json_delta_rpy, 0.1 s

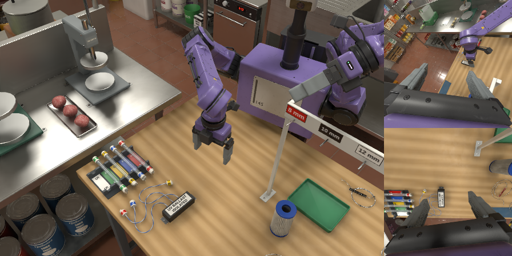R 532 -33 242, 0 0 -100, 0 100 0, 94. L 520 170 558, 51 -64 -58, -82 -15 -55, 94. Base. Camera 1103 305 1015, -57 -41 -71, -57 82 -2

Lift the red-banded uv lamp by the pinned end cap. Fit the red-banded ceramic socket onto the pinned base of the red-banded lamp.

{"base": {"forward": 0.1, "left": 0.0, "turn_left": -0.4}}
